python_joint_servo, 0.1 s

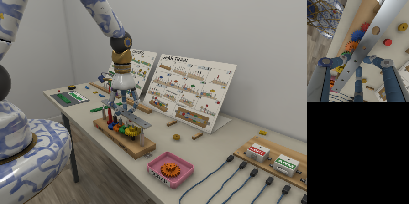R joints -2 22 2 120 -1 38 6, 445 26 109, 0 0 -100, 100 -1 0, 32, tips 0 -28 147, 17 13 144, -18 14 144. Torso joints 536. Base. Camera 65 -557 415, 62 69 -37, 74 -67 1
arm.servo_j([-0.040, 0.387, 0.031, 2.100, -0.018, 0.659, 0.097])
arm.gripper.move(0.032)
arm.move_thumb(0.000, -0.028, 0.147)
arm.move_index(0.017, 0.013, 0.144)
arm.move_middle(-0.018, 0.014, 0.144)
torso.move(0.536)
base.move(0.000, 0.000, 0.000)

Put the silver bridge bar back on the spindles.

arm.servo_j([-0.042, 0.382, 0.032, 2.110, -0.017, 0.655, 0.099])
arm.gripper.move(0.017)
arm.move_thumb(0.000, -0.019, 0.144)
arm.move_index(0.013, 0.008, 0.142)
arm.move_middle(-0.014, 0.009, 0.142)
